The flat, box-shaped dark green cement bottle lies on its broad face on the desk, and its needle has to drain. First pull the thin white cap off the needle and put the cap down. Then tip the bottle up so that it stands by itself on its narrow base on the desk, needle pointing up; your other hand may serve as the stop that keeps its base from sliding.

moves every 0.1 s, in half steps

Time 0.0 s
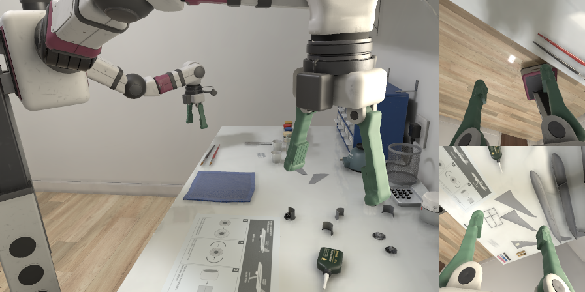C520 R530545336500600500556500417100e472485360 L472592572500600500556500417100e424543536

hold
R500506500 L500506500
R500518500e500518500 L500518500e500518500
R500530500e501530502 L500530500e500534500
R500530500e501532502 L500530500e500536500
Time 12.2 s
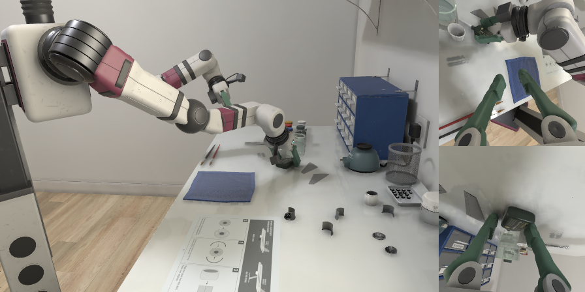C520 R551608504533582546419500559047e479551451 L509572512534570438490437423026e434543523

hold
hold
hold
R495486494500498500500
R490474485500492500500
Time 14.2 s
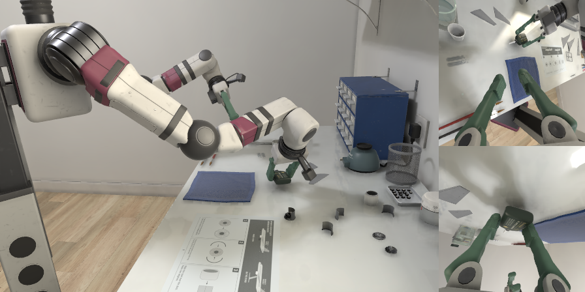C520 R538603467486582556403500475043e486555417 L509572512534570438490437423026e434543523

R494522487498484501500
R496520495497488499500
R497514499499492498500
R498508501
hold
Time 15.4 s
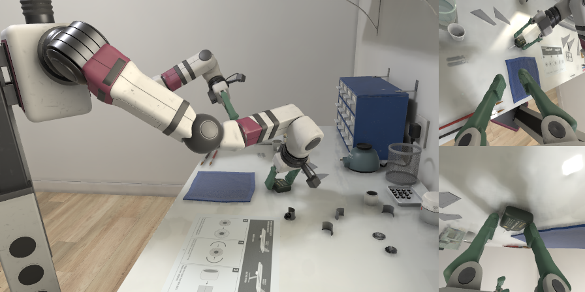C520 R537608465480582554406500465054e488553420 L509572512534570438490437423026e434543523

hold
hold
hold
R500498500495502498500
R501498497487502495500
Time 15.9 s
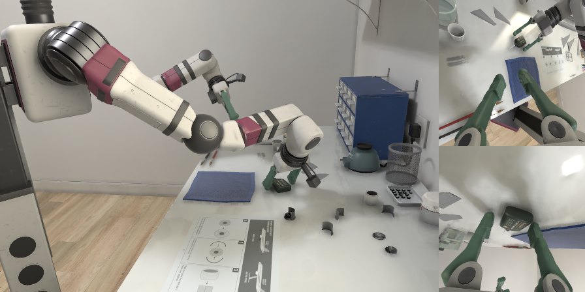C520 R537608465481583552406500466066e487554420 L509572512534570438490437423026e434543523

R501498497476502492500
R501498497469504491500
R501500497468504489500
R502502495467504487500
R502502495465504488500
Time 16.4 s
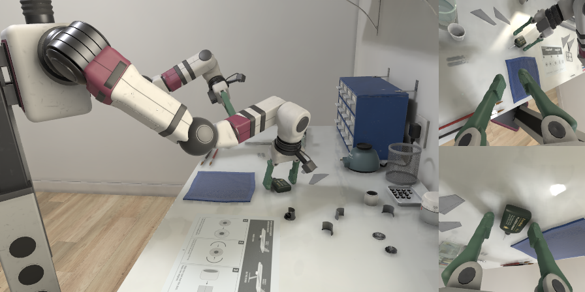C520 R537608464491595528405500469066e484557427 L509572512534570438490437423026e434543523

R501502497466504490500
R501504497466504490500
R502504495464504491500
R502500495464504491500
R500498496466504490500
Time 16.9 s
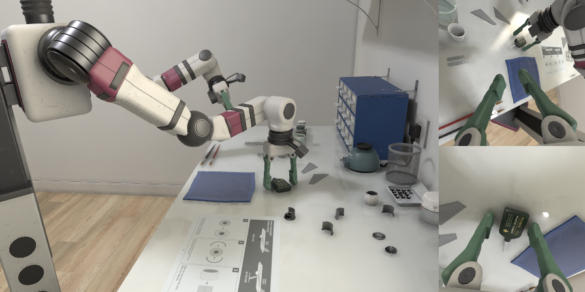C520 R538608463501600496404500473066e481555440 L509572512534570438490437423026e434543523

R499498494466504490500
R502496495464504491500
R500496496469504491500
R501498497474502492500
R501498497482500495500
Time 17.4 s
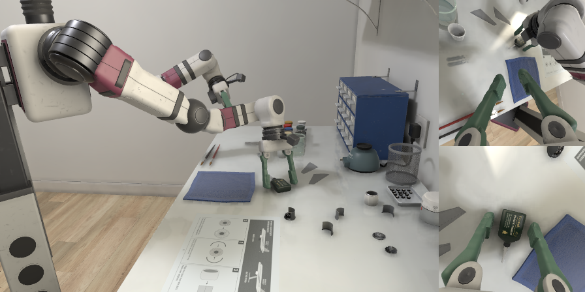C520 R538608462508594467403500476066e480550452 L509572512534570438490437423026e434543523

R499498498
hold
hold
hold
R500504500500500500470
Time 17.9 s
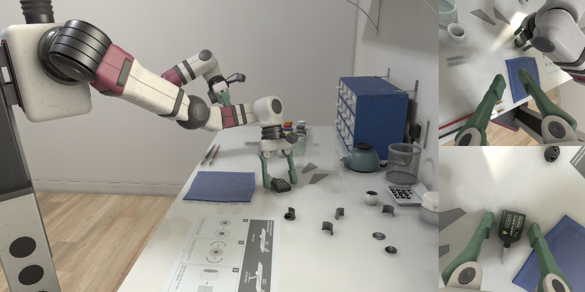C520 R538608462509593464403500476066e480549453 L509572512534570438490437423026e434543523

R500506500
R500504500500498500500
R500500500
hold
hold
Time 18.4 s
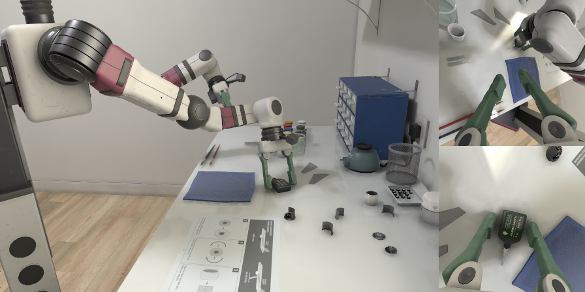C520 R538608462510593464403500475055e479549453 L509572512534570438490437423026e434543523

hold
hold
hold
R498482501 L498500501500502500500
R498462505502498499492
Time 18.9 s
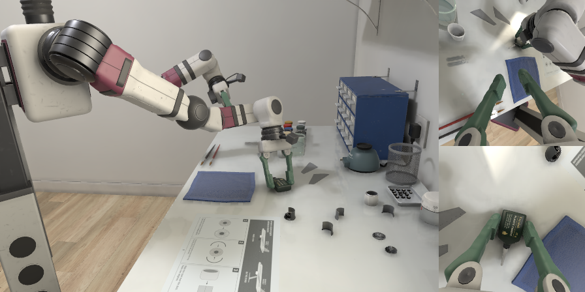C520 R538607462510593464403500475043e479549453 L509572512534570437489437423026e434543523

R494452516506492499500 L498500501500504500500
R489454528510484497500 L496500502502506499500
R484464541513476496500 L496500502
R482472551517472494500 L496500502500504500500
R480476556519470493500 L496500502500506500500
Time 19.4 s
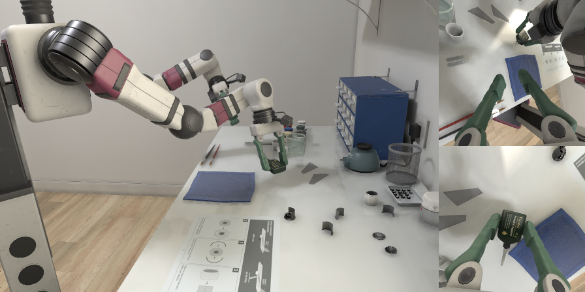C520 R535596471519596477409508459043e474555452 L509573513531571437486437423026e434542524

R480476556519468493500 L498500501
R480476556520468495500 L498502501502504499500
R479478557520468495500 L497502499502506499500
R479476559519468493500 L496500502
R479476557519470493500 L496500502500504500500
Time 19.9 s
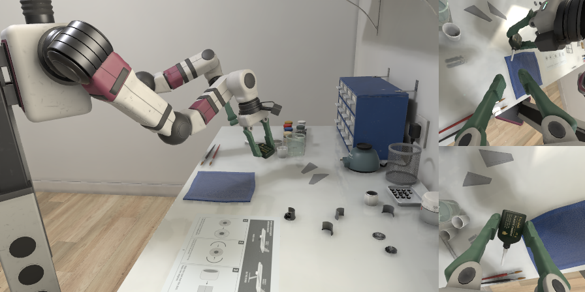C520 R529589487528596502427523436043e467559455 L508573513529571436483438424026e435540525

R479476557520470495500 L496502502500506500500
R480476554520470495500 L498500501502506499500
R482480546517474494500 L498500501
R487486533513480496500 L498500501500502500500
R493492519
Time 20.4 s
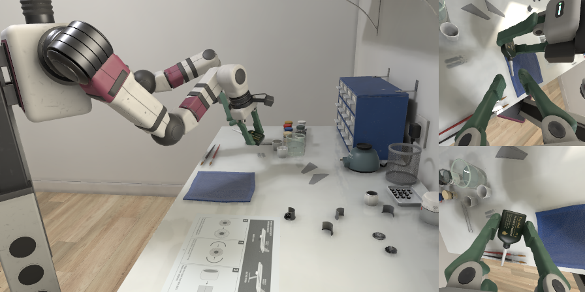C520 R524584500529592525446537424043e462560457 L507573513526571435479438424026e436539525

R498498505 L500500500
R500500500500500500500
hold
L499502498
L502510490
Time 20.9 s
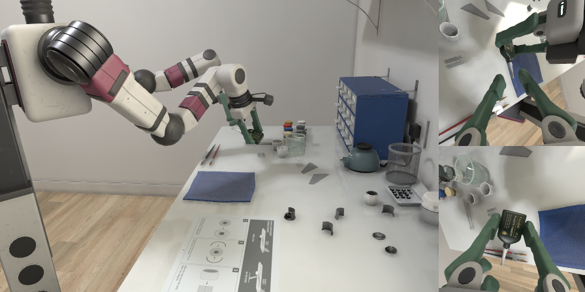C520 R524583501529592526447538424043e462560457 L507574513526571435479438424026e436539525

L507518481
L509522478
L507522479502502499500
L506516484
L504510489501500502474
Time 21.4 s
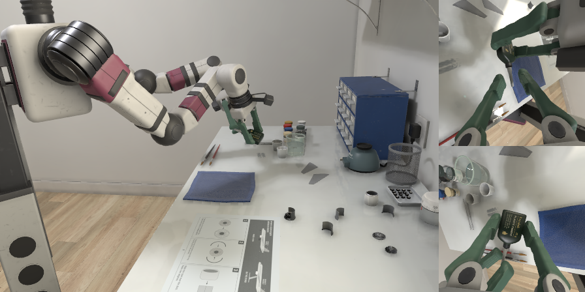C520 R524583501529592526447538424043e462560457 L509579508526571435478439424026e437538522

L503506492
L502504495
hold
hold
hold
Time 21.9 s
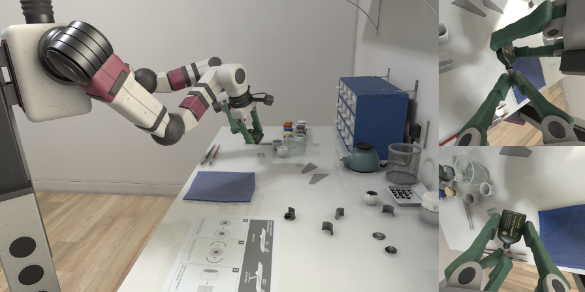C520 R524583501529592526447538424043e462560457 L510580507525572435479439424006e437537521

hold
hold
hold
L495498503
L491498504
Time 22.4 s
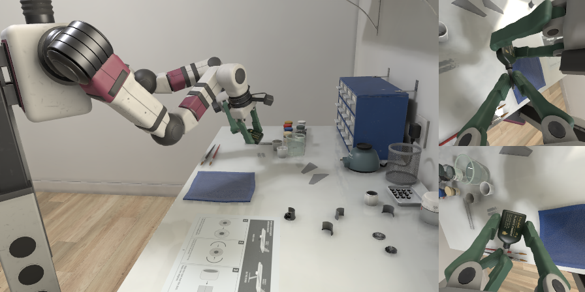C520 R523583501529592526447538424043e462560457 L509580507526572435479439424005e437538521

L486496507
L483494510
L480494510
L477492511500500500500
L473492513
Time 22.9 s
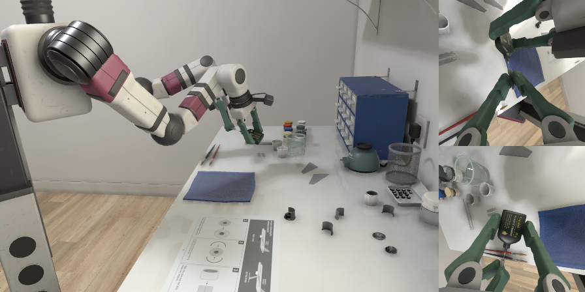C520 R524584501529592526447538424043e462560457 L504578510526572436479439423005e433545522

L473492513
L478492510
L484494508
L489498505
L496500502
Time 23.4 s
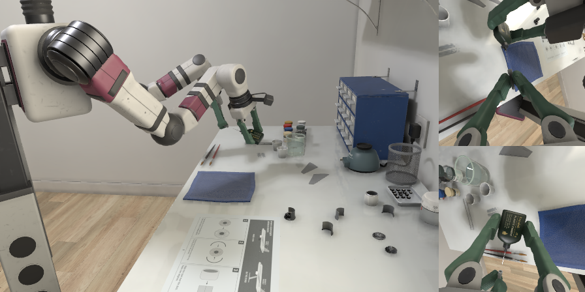C520 R524583501529592526447538424043e462560457 L499577513526572435479439424005e430549523

hold
hold
hold
R493506508498506505500 L503510521509498496500
R484514517499512512500 L507524543517496494500
R478520524497518517500 L510536562525494492500
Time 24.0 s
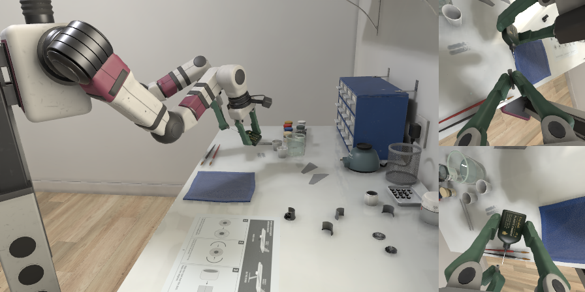C520 R522586503525594523440534427043e462559458 L500580519529576442479446418005e429549524

R474522528496522520500 L513540574531492490500
R470524530496524520500 L513544578532492489500
R470524530497524521500 L511544579534492488500
R472524529497524521500 L512544581534492488500
R472524529497524521500 L514544580534492488500
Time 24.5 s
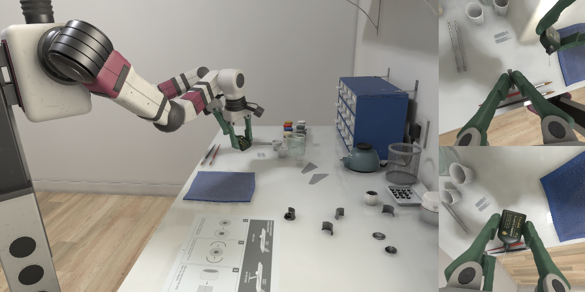C520 R514593511510598515420517443043e463553464 L504592541541586469481475405005e428549527

R472526529497524521500 L513542578534492488500
R472524529496524520500 L511542574532492489500
R476524525497522517500 L508540558525494492500
R481526520498516514500 L506538539519496493500
R488528512500510509500 L503536521512496497500
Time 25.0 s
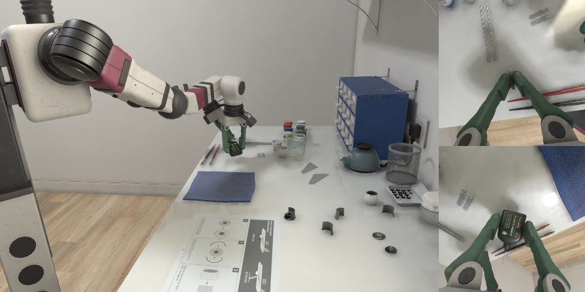C520 R507600518496599511409501459043e465546470 L506604556548587492485499401005e428549528

R494530505500506504500 L503532505
R496524502 L503524501
R500516500 L500516500500500500514
R500508500 L498508501
L500502500
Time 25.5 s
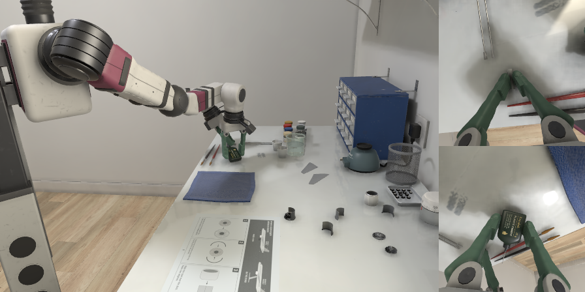C520 R507605519495599511408500461043e466544470 L507609557548587493485500401005e429547528

hold
hold
L499500498
hold
hold
